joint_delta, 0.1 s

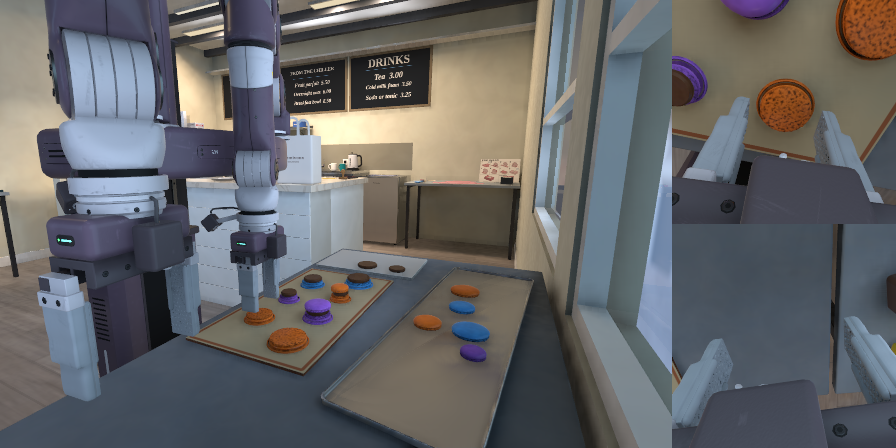R joints 39 40 18 122 -9 -1 -30, 285 -374 120, 1 0 -100, 0 -100 0, 94. L joints -60 49 31 103 -7 -2 67, 214 -81 44, 0 -1 -100, 0 -100 1, 55. Torso joints 806. Base. Camera 554 -580 285, -36 91 -18, 93 37 0

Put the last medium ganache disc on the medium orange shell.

R499499501500501500500500 L546454525532503491451500 B500500500
